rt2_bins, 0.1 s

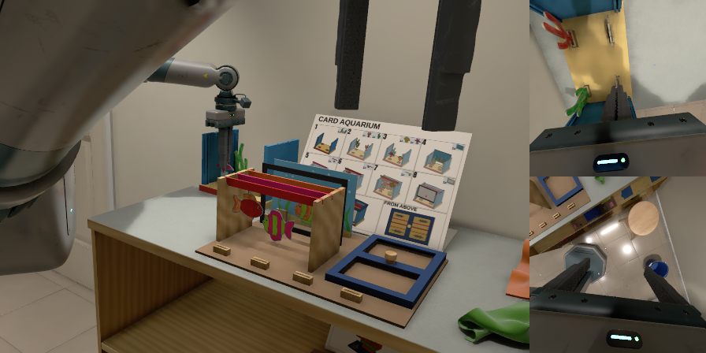R 419 -384 384, 0 -1 -100, 0 -100 1, 128. L 531 561 95, 0 0 -100, -83 -56 0, 2. Base. Camera 174 -728 423, 34 90 -26, 94 -34 5

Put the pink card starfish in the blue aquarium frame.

0 128 128 128 128 128 128 0 128 128 127 128 128 128 255 128 128 128
